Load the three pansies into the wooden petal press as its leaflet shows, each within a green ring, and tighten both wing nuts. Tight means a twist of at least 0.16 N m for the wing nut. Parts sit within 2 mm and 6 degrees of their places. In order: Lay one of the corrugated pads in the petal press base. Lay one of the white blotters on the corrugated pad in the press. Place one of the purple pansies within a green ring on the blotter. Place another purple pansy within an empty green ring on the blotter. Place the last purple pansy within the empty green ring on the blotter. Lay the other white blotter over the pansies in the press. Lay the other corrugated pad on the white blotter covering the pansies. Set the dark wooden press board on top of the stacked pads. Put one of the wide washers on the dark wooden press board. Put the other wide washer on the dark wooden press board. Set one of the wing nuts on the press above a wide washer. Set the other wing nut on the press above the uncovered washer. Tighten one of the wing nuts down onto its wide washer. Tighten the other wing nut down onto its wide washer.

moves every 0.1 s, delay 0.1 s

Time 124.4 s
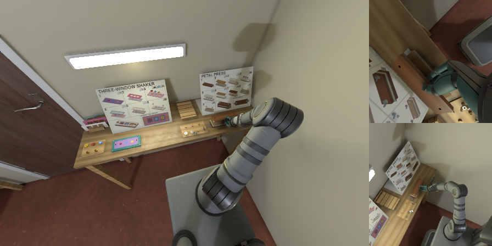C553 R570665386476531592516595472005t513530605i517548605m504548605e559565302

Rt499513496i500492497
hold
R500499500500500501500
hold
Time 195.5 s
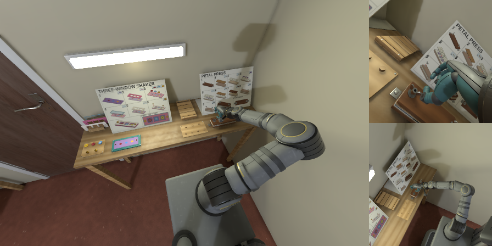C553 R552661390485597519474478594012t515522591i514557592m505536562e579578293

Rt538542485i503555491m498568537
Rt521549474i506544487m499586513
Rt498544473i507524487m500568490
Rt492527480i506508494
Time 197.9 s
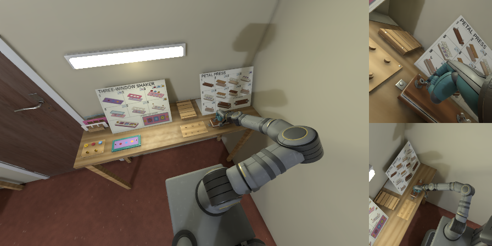C553 R554668387486597520474477594000t518537567i514542605m505537562e582583291

R474484489
R472492507i501495499
R481504523i500498499
R499514529
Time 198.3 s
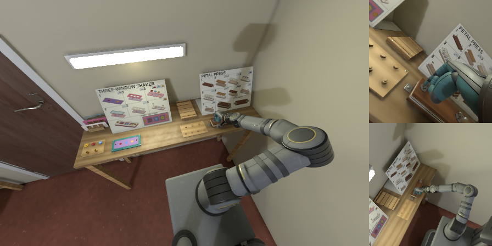C553 R547663384486597520474477594000t518537567i515539604m505537562e579577292

R516520525i500501500
R526517510i500500501
R528508492i500499500
R519496478i500499500
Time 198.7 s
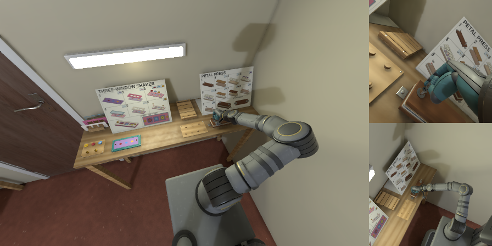C553 R551669390486597519474477594000t518537567i515540604m505537562e580583296

R503486470i500498500
R485481475
R472482488
R470491506
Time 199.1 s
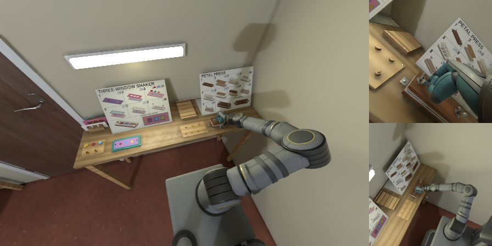C553 R554666383486597520475477594000t518537567i514541605m505537562e582580287

R479503523
R497514529
R516520526
R527517512
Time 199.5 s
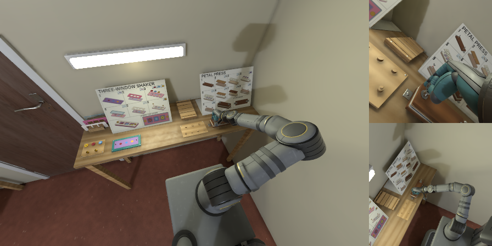C553 R547666389486597519474477594000t518537567i515539604m505537562e579581296

R529509493
R520497479
R504487470i500502501
R487481475
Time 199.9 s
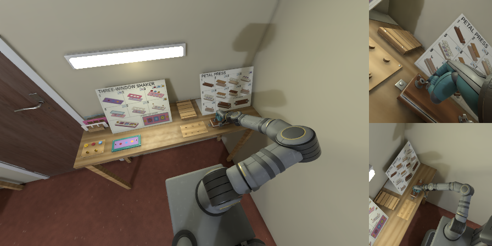C553 R555669388486597520474477594000t518537567i514540605m505537562e583584292

R472482487
R470490505i500497499
R478503522
R496513529
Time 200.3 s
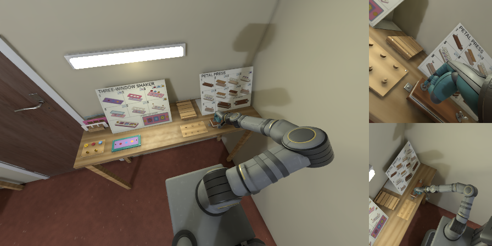C553 R548664383486597520474477594000t518537567i514541605m505537562e580577289

R514520526
R526517512
R529510494
R520497480
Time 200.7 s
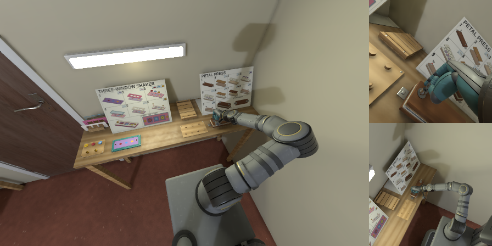C553 R552669390486597519474477594000t518537567i514540605m505537562e582584295

R505487470
R488481474500500500500
R473482486i500497499
R470490504
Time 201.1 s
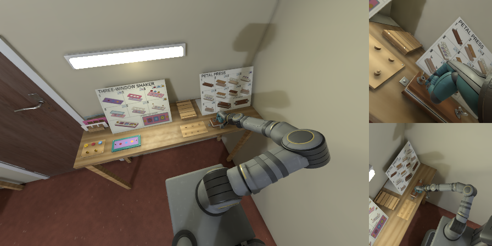C553 R553665382486597520475477594000t518537567i514543606m505537562e581579287

R477502521i501497499
R495512529i500499500
R513519527
R525517514
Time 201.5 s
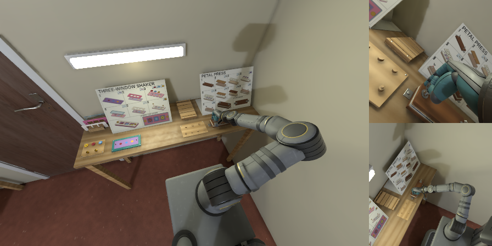C553 R547665387486597519474477594000t518537567i515540605m505537562e579579294

R529511496
R521499480
R507488470
R489481473
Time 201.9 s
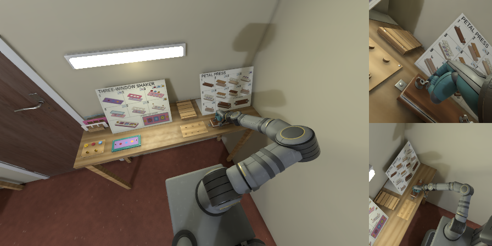C553 R555669387486597520474477594000t518537567i514542605m505537562e583583290

R474481485
R470489503i501497499
R476501520
R493512529
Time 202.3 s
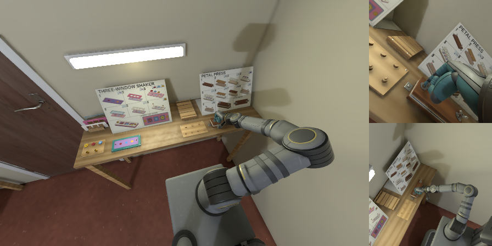C553 R548664383486597520474477594000t518537567i515539604m505537562e579577291

R512519528
R525518515
R530511497
R522500481
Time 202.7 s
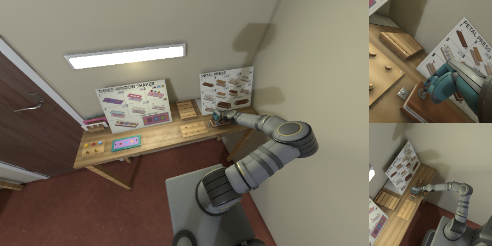C553 R550669390486597519474478594000t518537568i515538604m505537562e580583296

R508489471i499502501
R490482473
R474480484
R470488501
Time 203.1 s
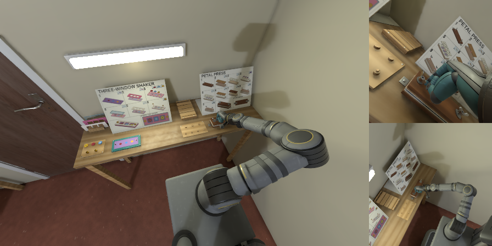C553 R553666382486597520475477594000t518537568i514543605m505537562e581579287

R475500518
R493511528i500499500
R511519528
R524518516
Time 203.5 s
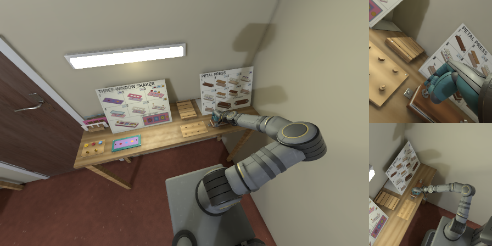C553 R547665387486597520474477594000t518537568i514541605m505537562e579579294

R529512498
R522500482
R509489471
R492483473
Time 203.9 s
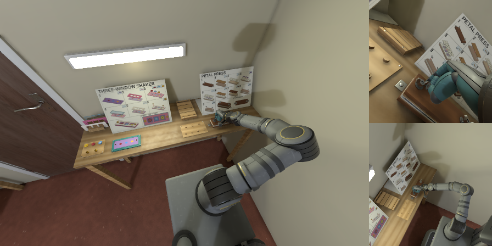C553 R555669387486597519474477594000t518537568i514542605m505537562e583584290

R477483485i500497499
R474488496
R481494502i500497499
Ri500501500
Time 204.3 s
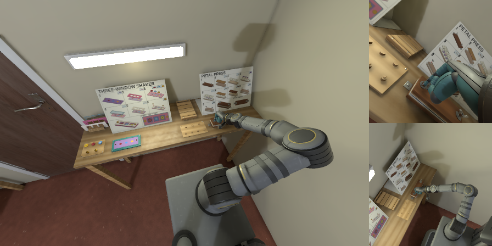C553 R550665382486597520474477594000t518537568i515540604m505537562e580578288

Ri500501500
hold
hold
R497504511i500501501
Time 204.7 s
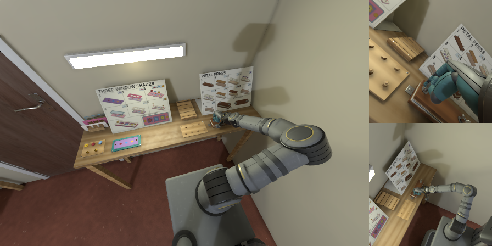C553 R548664383486597520474477594000t518537568i515538604m505537562e580577289

R497509520
R505515526
R515518524i499502501
R524514509
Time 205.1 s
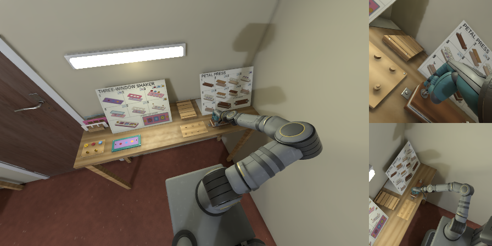C553 R549668390486597519474477594000t518537568i515539604m505537562e580582296

R526507491
R516494476
R501486470i500499500
R484482479
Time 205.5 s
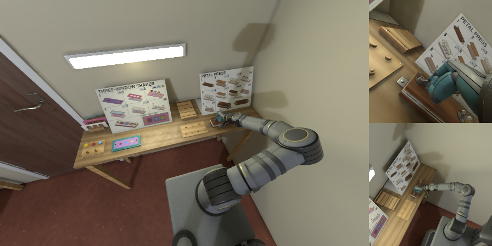C553 R555669386486597520474477594000t518537568i514542605m505537562e583584292

R473486492
R473496507i501496499
R480506515
R492511518i500499500
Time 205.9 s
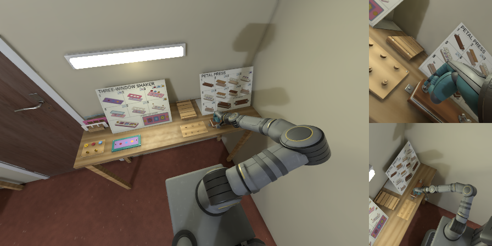C553 R547666384486597520474477594000t518537568i515539604m505537562e580579292

R500511517i500501500
R507506514
R512502511
R515500507i500501501
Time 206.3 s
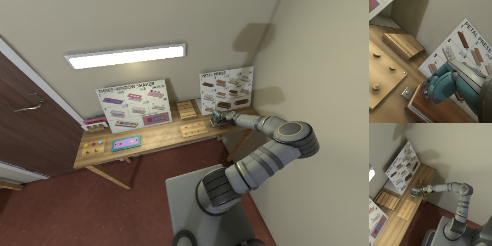C553 R548668389486597519474477594000t518537568i515538604m505537562e580581295

R516499502i500501500
R513499498
R511499494
R508500491i499502501
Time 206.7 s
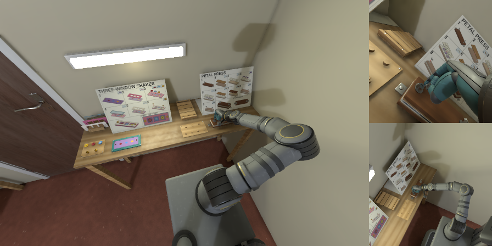C553 R553668390486597519474477594000t518537568i515540604m505537562e581583295

R506500488i499503501
R505500487
R505500488i500496499
R504500490i500493498
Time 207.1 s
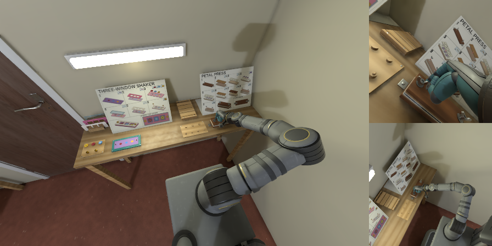C553 R554668386486597520474477594000t518537568i513551607m505537562e583583290

Ri501489497
Ri502485496
Ri503482496
Ri503480495
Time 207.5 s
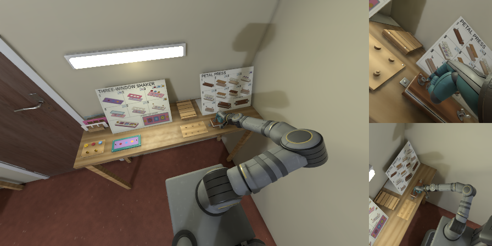C553 R554668385486597520474477594000t518537568i512555608m505537562e583583289

Ri503479494
Ri503478494
Ri504477493
R503500496i504476493
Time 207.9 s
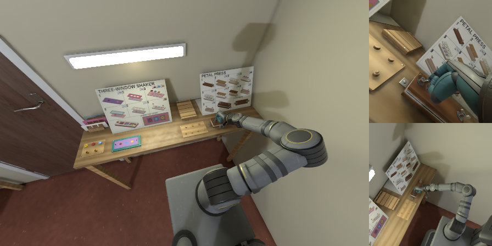C553 R555668385486597520474477594000t518537568i513552608m505537562e583583289

Ri503476492
R501501499i502476492
R499501505i503475491
R498496509i503475490
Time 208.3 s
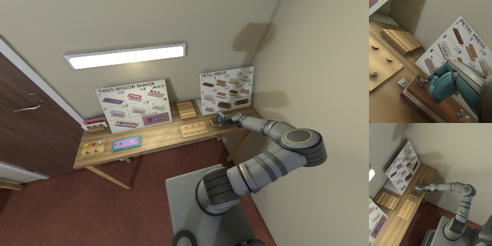C552 R556666386486597520475477594000t518537568i513547606m505537562e583581290

R499488510i505476490
R508483510i505477489
R524481511i505481490
R543486513
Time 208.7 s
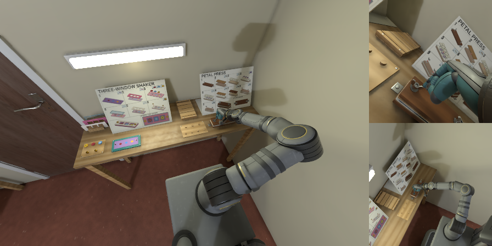C553 R557664390486597519474477594000t518535568i516530601m505537562e581582292

R556493517i499504502
R562497518i498508504
R563499518i498509504
R555499516i499506502
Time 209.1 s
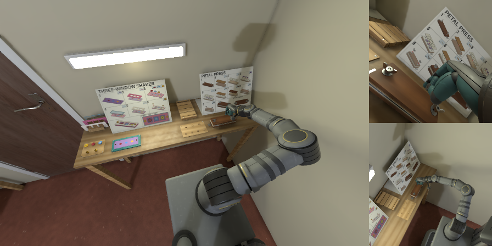C553 R576662396486597519474477594000t518536568i515537603m505537562e585589293

R542500512
R527500508i500501500
hold
hold
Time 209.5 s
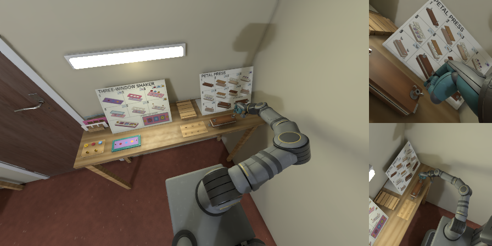C553 R587662399486597519474477594000t518536568i515537604m505537562e585595295

Ri499503501
R500499500
Ri499504501
Ri500501500
Ri500501500
hold
Ri499504501
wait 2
R500503501i500501501
R500506501
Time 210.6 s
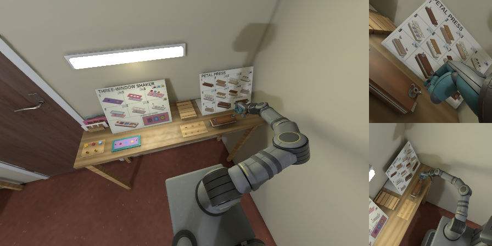C553 R588662400486597520474477594000t518536568i515538604m505537562e586595296

R500510501
R500511501i500501500
R499512500
R500512499
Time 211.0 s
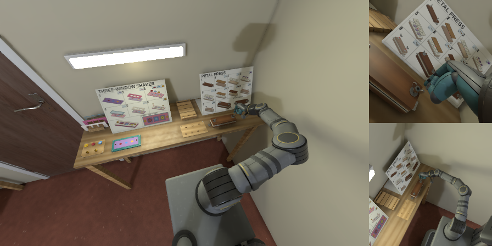C553 R588665400486597520474477594000t518537568i515539604m505537562e586598296

R505509492i500499500
R510504485
R505495477i500499500
R494486474i500499500
